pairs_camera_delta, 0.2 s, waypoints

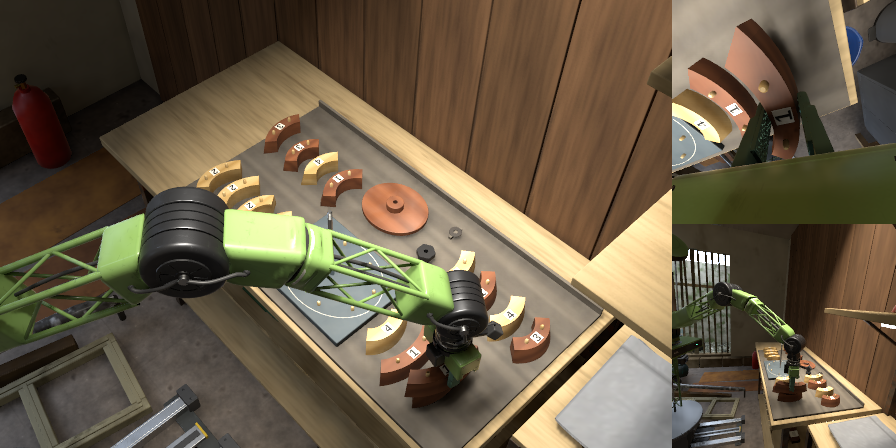R 211 288 1420, 3 64 77, 49 66 -57, 33. Base. Camera 1372, -2 -64 -77

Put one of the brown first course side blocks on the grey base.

position x=-49 y=-37 z=+21 rotation rx=+0.4 ry=+8.3 rz=+10.7 grip=-14 | base forward=+0 left=+0 turn_left=+0.0
